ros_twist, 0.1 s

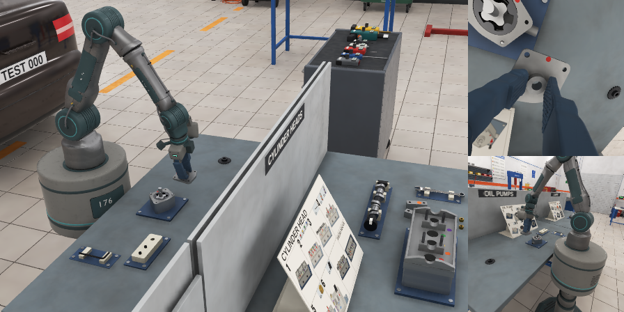R 387 213 124, -12 22 -97, -48 84 26, 26. Base. Camera 1766 -833 1076, -65 60 -46, 70 72 -4

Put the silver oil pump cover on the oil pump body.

twist: {linear: {x: -0.027, y: -0.118, z: 0.022}, angular: {x: 0.04, y: 0.01, z: -0.75}}
gripper: {position: 0.000}
cmd_vel: {linear: {x: 0.000, y: 0.000}, angular: {z: 0.00}}
